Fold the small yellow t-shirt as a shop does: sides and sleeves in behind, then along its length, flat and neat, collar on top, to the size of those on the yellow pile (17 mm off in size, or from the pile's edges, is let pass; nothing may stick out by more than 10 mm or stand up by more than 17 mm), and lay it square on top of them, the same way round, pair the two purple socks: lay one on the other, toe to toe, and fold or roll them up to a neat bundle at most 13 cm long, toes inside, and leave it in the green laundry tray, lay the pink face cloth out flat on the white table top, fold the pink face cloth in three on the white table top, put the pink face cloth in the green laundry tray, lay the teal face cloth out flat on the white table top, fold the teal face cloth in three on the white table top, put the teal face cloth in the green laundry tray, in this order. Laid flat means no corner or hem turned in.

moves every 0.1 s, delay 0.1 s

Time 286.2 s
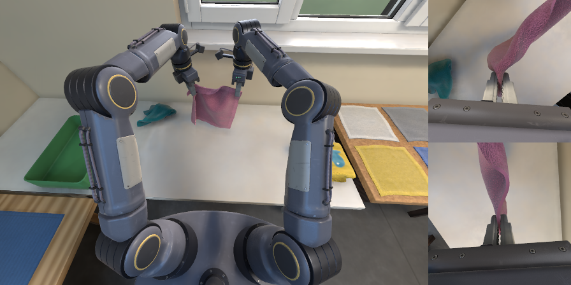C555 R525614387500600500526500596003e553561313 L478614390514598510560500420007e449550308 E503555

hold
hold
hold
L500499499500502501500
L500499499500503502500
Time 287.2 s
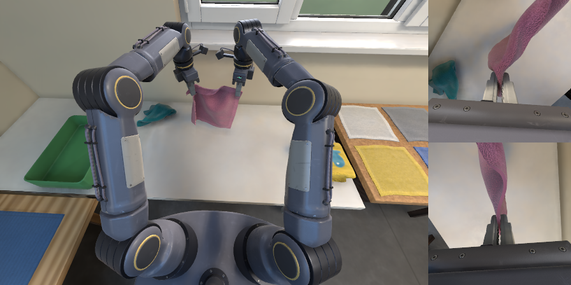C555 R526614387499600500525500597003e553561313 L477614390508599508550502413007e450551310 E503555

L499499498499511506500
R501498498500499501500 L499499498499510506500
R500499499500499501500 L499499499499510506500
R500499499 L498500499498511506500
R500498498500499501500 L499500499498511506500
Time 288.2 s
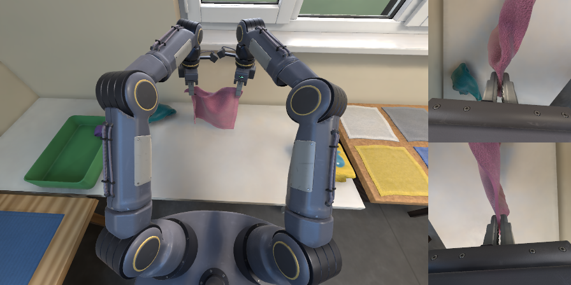C555 R526613387496600501522500598003e555560313 L476614390490599503513504401007e456555313 E503555

L499500499498511506500
R500499499500499501500 L499500498498510506500
R500499499 L499499498499510506500
R501498499500499501500 L498499499499509505500
R500498498501500501500 L499499499499508504500
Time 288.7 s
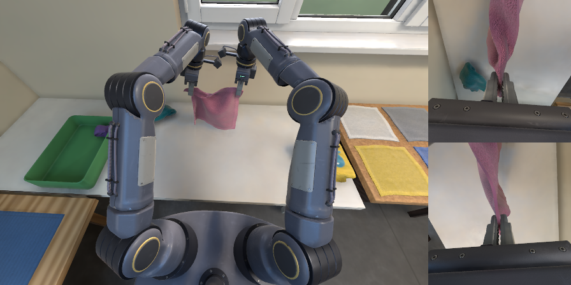C555 R526612387494600501520500598003e556560313 L475615390480598503494502400007e460556314 E503555

R500498498501500501500 L499500499499506503500
L499500498500505502500
R500499499
L500499499
hold
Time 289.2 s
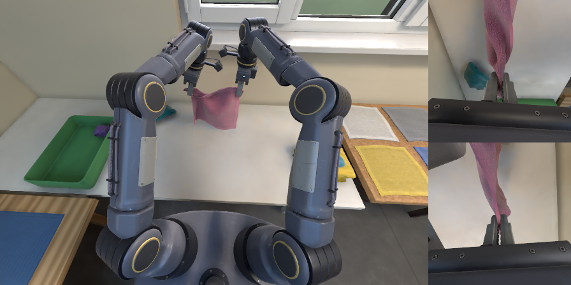C555 R526612387493600502520500598003e556559312 L474615390476597504485500401007e461556314 E503555

hold
hold
hold
hold
hold
R499499500 L499501499500500501500
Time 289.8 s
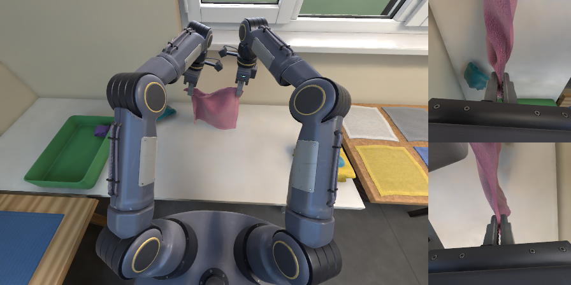C555 R526612387493600502520500598003e556559312 L475615390476597504485500401007e461556314 E503555

L498504500500501502500
R499500501500500499500 L497508501500501502500
R499500501 L496511502501501503500
R498500502500500499500 L495513502501501504500
R499500501500500499500 L496514502501502504500
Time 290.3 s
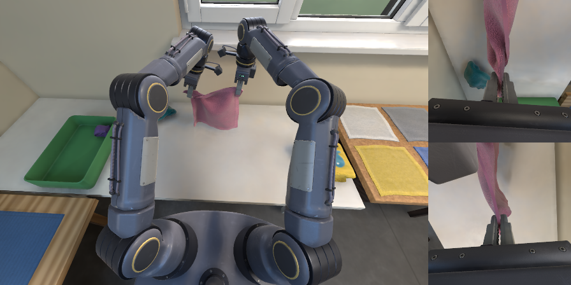C555 R526612388494600502520500598003e555560313 L473619391473596504484500401007e461557315 E503555

R499501501499500498500 L497515501501502504500
L498513500501501504500
R500501499500500499500 L499512499
R501502498 L500511498
R502503497 L501511497500499499500
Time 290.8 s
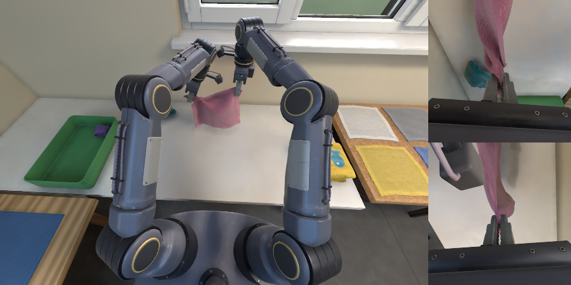C555 R525613389496600501520500598003e553562314 L472626392467594506482500402007e463559316 E503555

R503503496 L501511496
R504504495 L502511495500499499500
R505505493 L503510494500499498500
R507506492 L505510493500498498500
R507506492 L505510492
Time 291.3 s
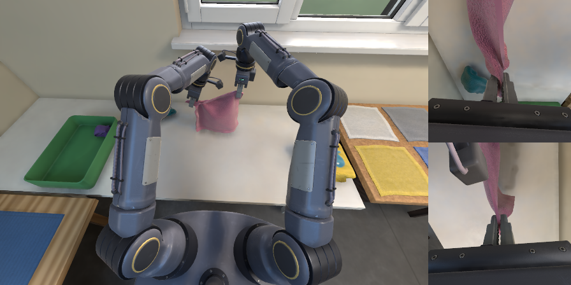C555 R527616387496600501520500598003e556560313 L474632390470595505484500401007e463559316 E503555

R508507491 L506510491500499499500
R509508490 L506509490500499498500
R510509488 L508509488500499498500
R510510488 L509508487500498499500
R512511486 L511508486500498499500
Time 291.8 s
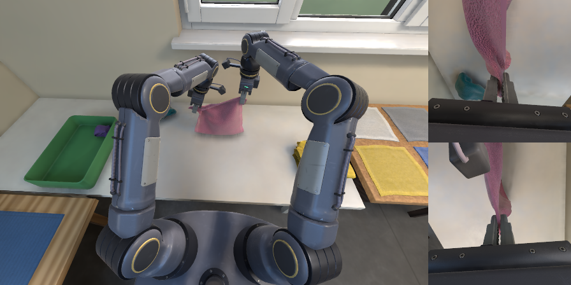C555 R531621382496600501520500598003e561557309 L478637385472596504487500401007e463557315 E503555

R513512486 L511507486499499499500
R513513484 L512507485499499498500
R513513484 L513506484500499498500
R513512484 L513504484
R511510486 L512503486500499499500
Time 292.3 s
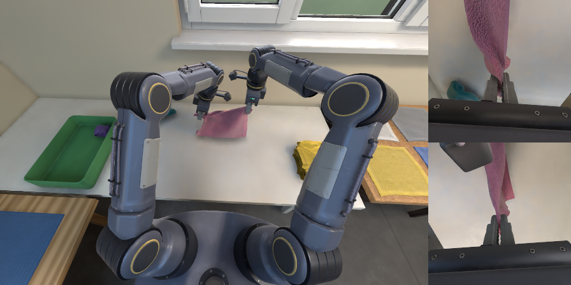C555 R538628375496600501520500598003e568552304 L484641378475597503489500401007e464555312 E503555

R509508489 L509503489
R505506492 L506502492500499499500
R503502495 L503500495
hold
hold
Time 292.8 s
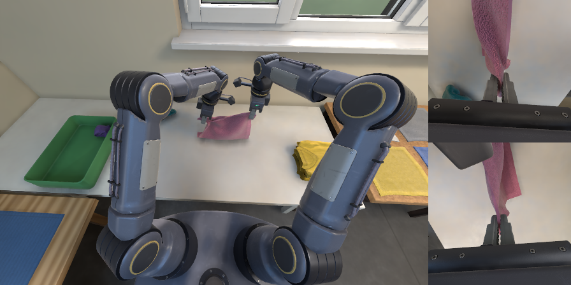C555 R541631371496600501520500598003e571550301 L488642374476597503490500400007e465554311 E503555

hold
hold
R499499499
R498499499 L499499499
hold
